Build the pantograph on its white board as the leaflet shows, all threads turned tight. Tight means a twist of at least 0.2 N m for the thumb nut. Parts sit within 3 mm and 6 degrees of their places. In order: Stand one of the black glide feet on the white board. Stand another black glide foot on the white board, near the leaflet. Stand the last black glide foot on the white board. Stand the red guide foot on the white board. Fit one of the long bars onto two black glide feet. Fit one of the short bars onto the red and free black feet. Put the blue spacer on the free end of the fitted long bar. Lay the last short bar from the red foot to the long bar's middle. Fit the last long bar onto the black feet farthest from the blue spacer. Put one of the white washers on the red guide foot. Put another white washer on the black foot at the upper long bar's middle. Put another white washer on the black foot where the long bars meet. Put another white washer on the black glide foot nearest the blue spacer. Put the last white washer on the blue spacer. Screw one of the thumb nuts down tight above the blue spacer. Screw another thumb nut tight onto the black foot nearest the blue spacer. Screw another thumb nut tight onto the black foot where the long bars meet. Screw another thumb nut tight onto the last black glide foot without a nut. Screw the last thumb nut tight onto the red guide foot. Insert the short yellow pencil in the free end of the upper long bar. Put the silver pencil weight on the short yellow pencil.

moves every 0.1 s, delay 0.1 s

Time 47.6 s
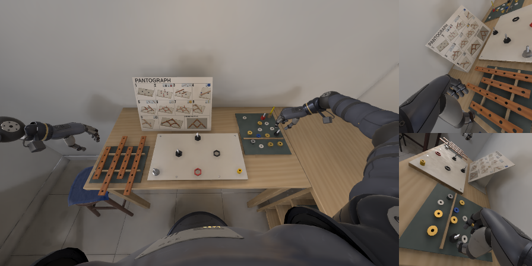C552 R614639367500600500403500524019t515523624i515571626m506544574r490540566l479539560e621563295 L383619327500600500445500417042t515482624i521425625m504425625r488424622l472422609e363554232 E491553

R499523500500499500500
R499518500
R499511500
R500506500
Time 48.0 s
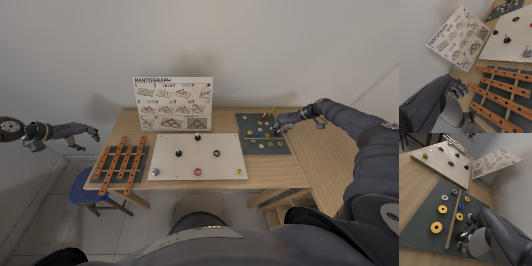C552 R614648367500600500403500523019t515523624i515571626m506544574r490540566l479539560e618568297 L383619327500600500445500417042t515482624i521425625m504425625r488424622l472422609e363554232 E491553

R500504499
hold
hold
Rt501504500i500494500
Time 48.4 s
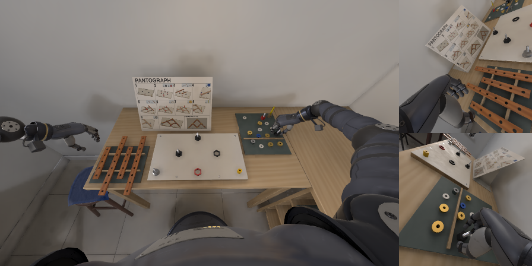C552 R614649367500600500403500523019t515523624i515571626m506544574r490540566l479539560e617569297 L383619327500600500445500417042t515482624i521425625m504425625r488424622l472422609e363554232 E491553

R500500500t501511500
Rt500510500i500493500
Rt500504500i500493500
Rt500501499i500495498
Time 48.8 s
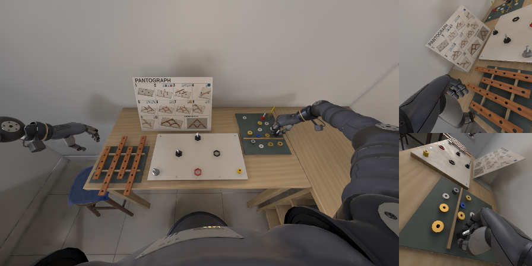C552 R614649367500600500403500523008t515531625i515565626m506544574r490540566l479539560e617569297 L383619327500600500445500417042t515482624i521425625m504425625r488424622l472422609e363554232 E491553

Rt501509497i502487496m500500498r500500498l500501498
Rt502519493i503482493m500500497r500500497l501500497
Rt502522492i503481493l501501497
Ri503481493m500500497r500500497l501501497
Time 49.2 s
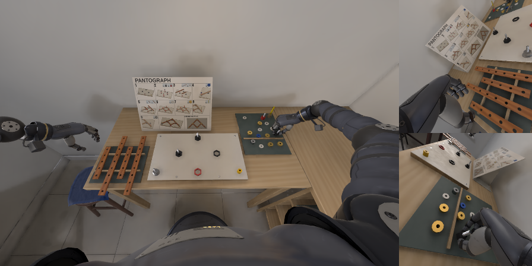C552 R614649367500600500403500523007t515531624i515562625m506544572r490540564l479539558e617569297 L383619327500600500445500417042t515482624i521425625m504425625r488424622l472422609e363554232 E491553

Rt501514496i502486496m500500497r500500497
Rt500508498i501491498m500500497l500500498
Rm500500497r500500497l500500498
Rm500500497l500500498
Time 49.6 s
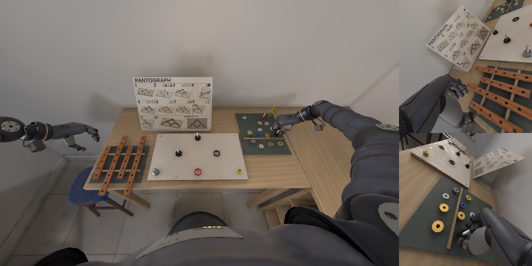C552 R614649367500600500403500523007t515531624i515563626m507544569r490540561l479540555e617569297 L383619327500600500445500417042t515482624i521425625m504425625r488424622l472422609e363554232 E491553

R500499500m500500497r500501497l500501498
R500495500
R500490500m500500497r500501498l500501498
R499481499
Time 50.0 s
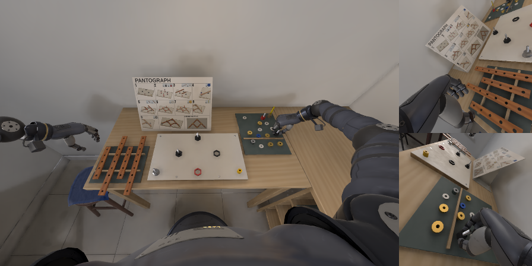C552 R614648367500600500403500523008t515531624i515563626m507544566r490541558l479541553e618567296 L383619327500600500445500417042t515482624i521425625m504425625r488424622l472422609e363554232 E491553

R495474498500501500500
R483470494500505500500m500501498r499501499l500501499
R469471489500508500500
R458480485500510500500
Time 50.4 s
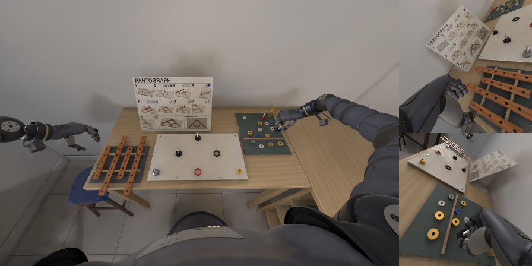C552 R608637365500600500404500528008t515531624i515563626m507545563r490542557l478542551e627559287 L383619327500600500445500417042t515482624i521425625m504425625r488424622l472422609e363554232 E491553

R452491484500512500500r500501499
R450497483500513501500
R450499483500513501500
R450500483500513501500e503492496
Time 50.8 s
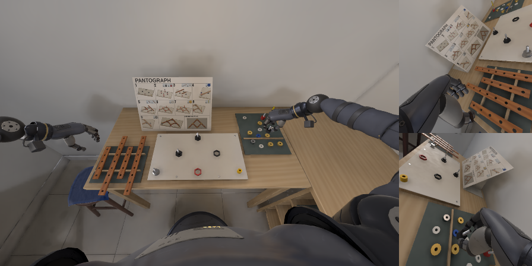C552 R588633358501600500411501545008t515531624i515563626m507545562r490543556l478542551e632556279 L383619327500600500445500417042t515482624i521425625m504425625r488424622l472422609e364554232 E491553

R451500483499513501500t501511497i502488496e501494499
R450499483499513500500t501514496i502486495e499498503
R450500482500513500500t501516495i503484494e496501508
R452499483500512501500t501518494i503483494e493502513
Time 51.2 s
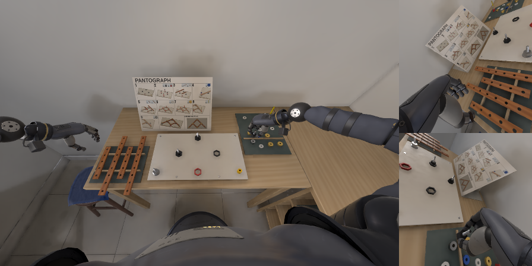C552 R566633350501600500421501562008t515531624i515562625m507545562r490543556l478542551e631554281 L383619327500600500445500417042t515482624i521425625m504425625r488424622l472422609e363554232 E491553

R453499484500512501500t502521493i504480493
R453500484500513500500
R452500484500513500500
R453499485500513500500
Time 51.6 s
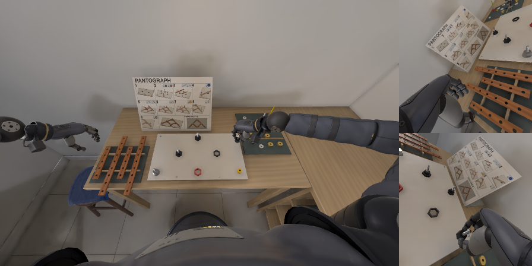C552 R544633342500600500434501575007t515532624i518562626m507545562r490543556l478542551e626558289 L383619327500600500445500417042t515482624i521425625m504425625r488424622l472422609e363554232 E491553

R455500486501513500500
R465502489501510501500
R478503493500506501500e483510516
R489504496500503500500t503518494i501482493
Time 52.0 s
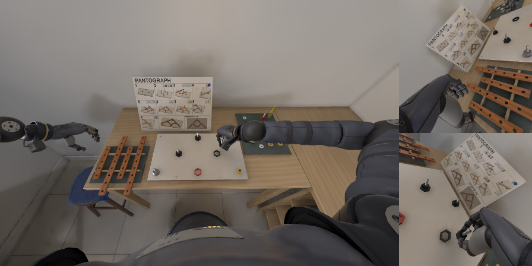C552 R527633337500600500447500585007t515532624i518562626m507545562r490543556l478542551e617566299 L383619327500600500445500417042t515482624i521425625m504425625r488424622l472422609e364554232 E491553

R496504498t502511497i499488496
R499503499t502508498i499491497
hold
R500501500
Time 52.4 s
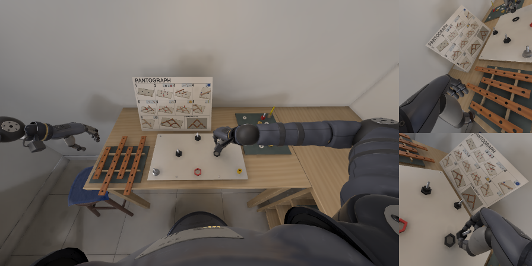C552 R525634336500600500448500586008t516531624i515563625m507545562r490543556l478542551e615567300 L383619327500600500445500417042t515482624i521425625m504425625r488424622l472422609e363554232 E491553

hold
hold
R501500500500501500500
hold
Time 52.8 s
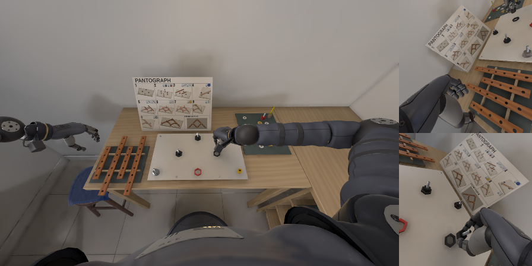C552 R525635336500600500448500586008t516531624i515563625m507545562r490543556l478542551e615567300 L383619327500600500445500417042t515482624i521425625m504425625r488424622l472422609e364554232 E491553

hold
R500507498
R499515496499501500500
R499518495499502500500
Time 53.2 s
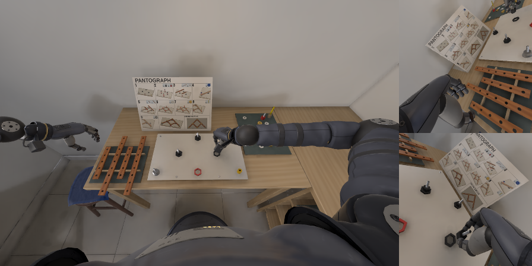C552 R525637335500600500449500586008t516531624i515563625m507545562r490543556l478542551e615569300 L383619327500600500445500417042t515482624i521425625m504425625r488424622l472422609e364554232 E491553

R499518496
R500513498
R500508499
R500506499500501500500t499509497
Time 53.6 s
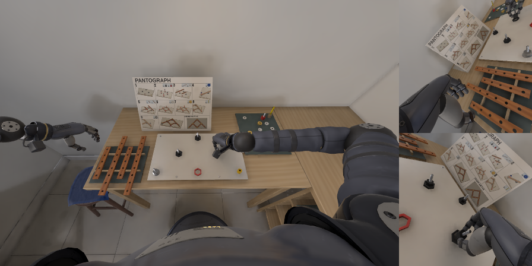C552 R525643334500600499451500587008t516531624i515563625m507545562r490543556l478542551e614572300 L383619327500600500445500417042t515482624i521425625m504425625r488424622l472422609e364554232 E491553

R500506500
R500505500
R500504500
R500504500
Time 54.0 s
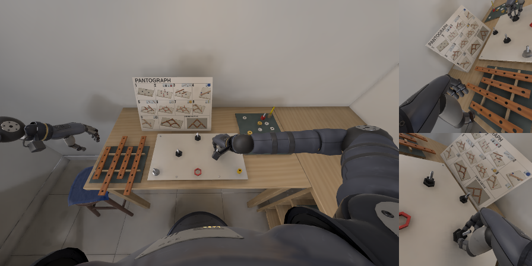C552 R525646334500600499451500587008t515531624i515563625m507545562r490543556l478542551e613573300 L383619327500600500445500417042t515482624i521425625m504425625r488424622l472422609e364554232 E491553

R500504500
hold
hold
Rt501507498i501493498
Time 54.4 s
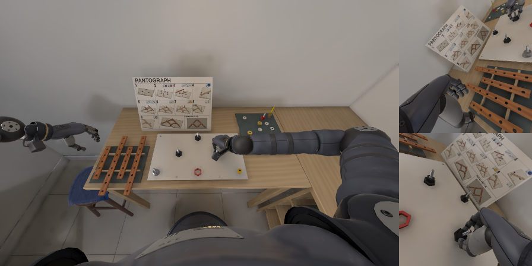C552 R525647334500600499451500587008t515531624i515563625m507545562r490543556l478542551e613574300 L383619327500600500445500417042t515482624i521425625m504425625r488424622l472422609e364554232 E491553

Rt500502500i500498500
Rt500499500i500501500
Rt500498500i500502500
Rt500497500i500503500
Rt500498500
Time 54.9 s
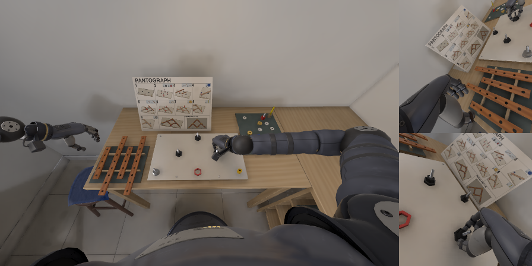C552 R525647334500600499451501587012t515528624i515566626m507545562r490543556l478542551e613574300 L383619327500600500445500417042t515482624i521425625m504425625r488424622l472422609e364554232 E491553

Rt500499500
hold
Ri500501500m500499505r500500503l500498503
Rt500499500m500498507r500499504l501497505
Rm500499508r500498507l501498506
Rr500499504
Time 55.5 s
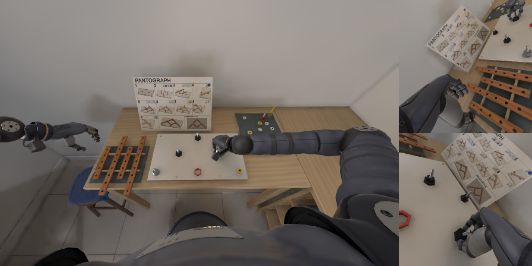C552 R525647334500600499451501587013t515527624i515568626m507543569r490541560l479539555e613574300 L383619327500600500445500417042t515482624i521425625m504425625r488424622l472422609e364554232 E491553

Rm499500505r500501503l500500504
R500499500m499500502r500500502l500500502
R500493500m500500502r500500502l500500502
R501485501t500496501i500503500m500500502e502490502
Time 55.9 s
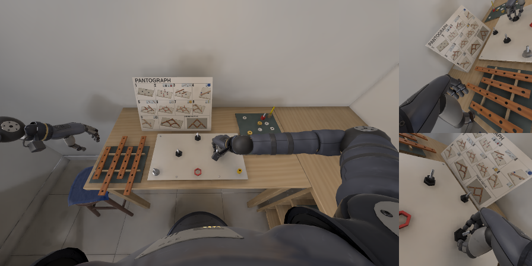C552 R525646334500600499451500587014t515527624i515568626m506543573r490541564l478539559e613573300 L383619327500600500445500417042t515482624i521425625m504425625r488424622l472422609e363554232 E491553

R507474505500503500500r500499501e507483500
R515467511500507500500t500497500r500499501e510481496
R525474520500512500500e513483492
R533486527500516500500r500500501
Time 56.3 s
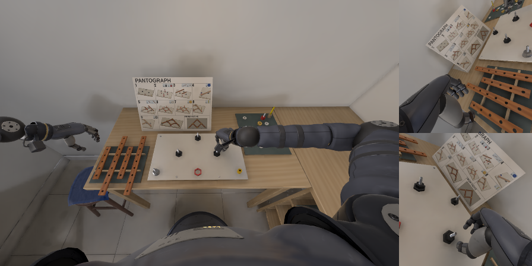C552 R531635339500600500461500592018t515523624i515570626m506543575r490540565l478540559e618566298 L383619327500600500445500417042t515482624i521425625m504425625r488424622l472422609e364554232 E491553

R536494530500518500500r500500501
R536499530500518500500
R536500530500518500500
R536500530500518500500
